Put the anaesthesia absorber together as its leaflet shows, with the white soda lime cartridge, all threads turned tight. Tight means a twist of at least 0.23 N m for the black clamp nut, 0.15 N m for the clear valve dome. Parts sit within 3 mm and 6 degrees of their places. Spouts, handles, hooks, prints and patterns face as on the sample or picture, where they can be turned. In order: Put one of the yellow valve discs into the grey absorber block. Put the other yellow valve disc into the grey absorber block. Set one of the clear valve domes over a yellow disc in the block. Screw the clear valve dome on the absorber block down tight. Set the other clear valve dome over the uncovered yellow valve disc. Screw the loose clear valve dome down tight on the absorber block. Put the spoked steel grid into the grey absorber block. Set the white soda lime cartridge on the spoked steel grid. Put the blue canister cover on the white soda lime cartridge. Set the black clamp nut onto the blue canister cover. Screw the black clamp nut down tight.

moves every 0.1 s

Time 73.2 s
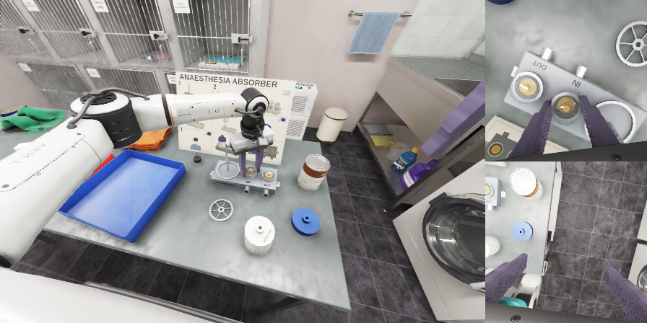C546 R591543297500600500598500479128e611481225 L506613351500600500404500471047e439538317

L499502500501554500500e501497501
L499502500501554500500
L499502500500554501500
L499502500500554501500
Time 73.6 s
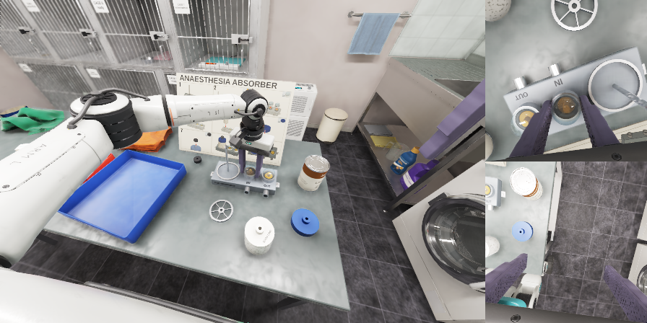C546 R591544297500600500598500479128e611481225 L506614351501600500414500550047e439538317

L499502500501554501500
L499502500501554501500
L499502500501554501500
L499502501501554501500
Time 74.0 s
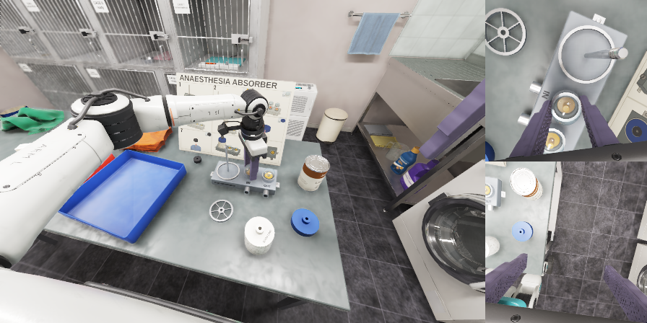C546 R591544297500600500598500479128e611481225 L506614350501600500479500598047e439538317

L499502501501553501500
L499502501501553500500
L499502500501554500500
L499502500501554500500
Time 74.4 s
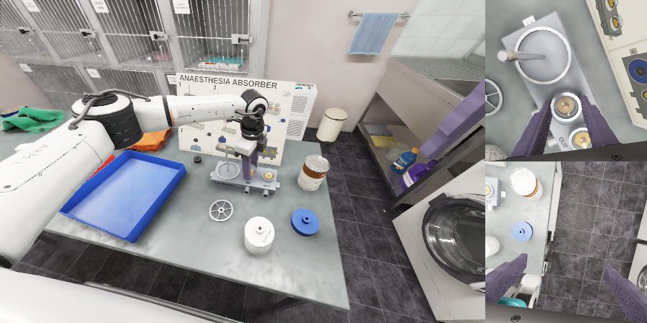C546 R591544297500600500598500479128e611481225 L506614351500600500548500588047e439539317

L499502501501554500500
L499502501501553500500
L499501501501553500500
L499501501501554500500
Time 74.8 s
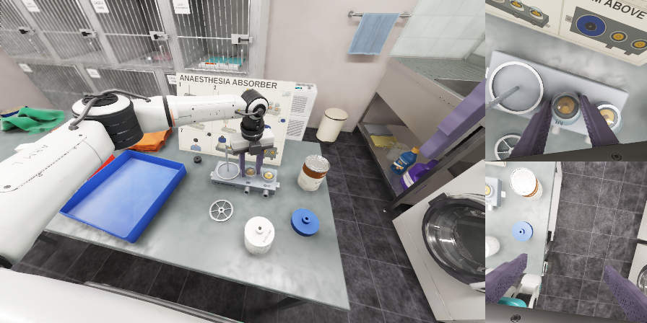C546 R591544297500600500598500479128e611481225 L506614351500600500599500514047e439539317

L499501501501554500500
L499501501500553500500
L499501501500553500500
L500501501501550500500
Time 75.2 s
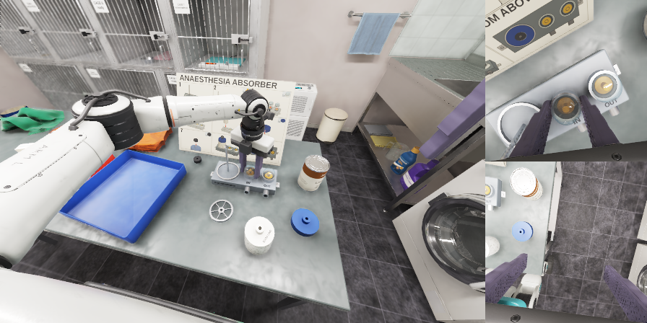C546 R591544298500600500598500479128e611481225 L506614351500600500578500437047e439539317

L500501500501531500500
hold
L499501501500502500500
hold
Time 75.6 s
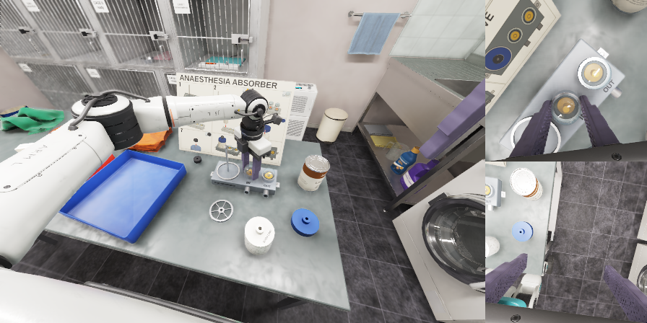C546 R591544297500600500598500479128e611481225 L506614351501600500557500418047e439539317

hold
L500501500500499500510
hold
hold
hold
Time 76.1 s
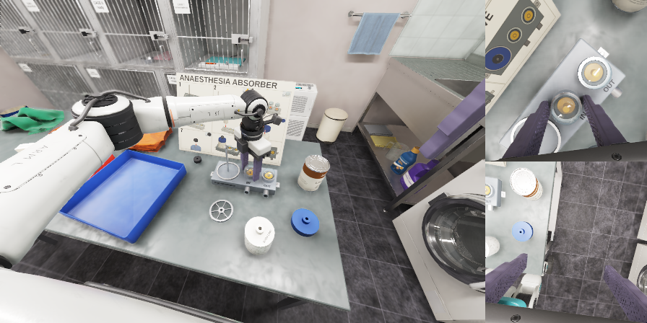C546 R591544297500600500598500479128e611481225 L506615350500600500557500418057e439539317

hold
L500500500
L500500500500496500500
L500500500500477500500
L500500500500456500500
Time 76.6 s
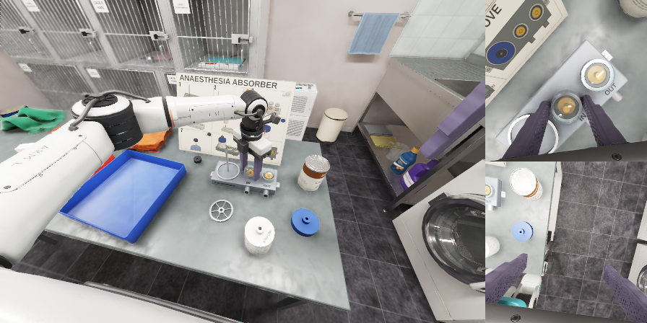C546 R591544297500600500598500479128e611481225 L506615350500600500569500428057e439539317

L500500500500447500500
L500500500500446500500
L500500500500446500500
L500500500500446500500e500497500
